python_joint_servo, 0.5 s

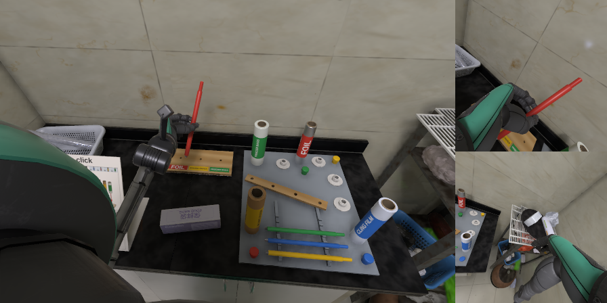R joints 2 105 12 110 94 -64 25, 452 -389 1299, 0 0 -100, 100 0 0, 96, tips 15 -12 123, 21 106 124, 4 106 125, -13 107 122, -28 104 102. L joints -16 7 20 121 -6 -37 94, 469 409 1078, 89 -21 -40, -23 -97 0, 7, tips 15 -36 124, 24 -58 125, 6 -58 125, -10 -42 56, -22 -42 51. Torso joints 435. Base. Head 31 45. Camera 70 42 1496, 60 37 -71, 52 -85 0
right.servo_j([0.028, 1.829, 0.216, 1.916, 1.640, -1.109, 0.437])
right.gripper.move(0.096)
right.move_thumb(0.015, -0.012, 0.123)
right.move_index(0.021, 0.106, 0.124)
right.move_middle(0.004, 0.106, 0.125)
right.move_ring(-0.013, 0.107, 0.122)
right.move_little(-0.028, 0.104, 0.102)
left.servo_j([-0.287, 0.114, 0.353, 2.109, -0.109, -0.653, 1.637])
left.gripper.move(0.007)
left.move_thumb(0.015, -0.036, 0.124)
left.move_index(0.024, -0.058, 0.125)
left.move_middle(0.006, -0.058, 0.125)
left.move_ring(-0.010, -0.042, 0.056)
left.move_little(-0.022, -0.042, 0.051)
torso.move(0.435)
base.move(0.000, 0.000, 0.000)
head.move(0.547, 0.789)

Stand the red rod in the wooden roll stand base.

right.servo_j([0.026, 1.830, 0.216, 1.916, 1.640, -1.108, 0.437])
left.servo_j([0.045, -0.112, 0.676, 1.512, -0.318, 0.018, 1.712])
left.gripper.move(0.000)
left.move_thumb(0.018, -0.060, 0.115)
left.move_index(0.022, -0.048, 0.121)
left.move_middle(0.006, -0.047, 0.120)
left.move_ring(-0.011, -0.042, 0.056)
left.move_little(-0.021, -0.041, 0.051)
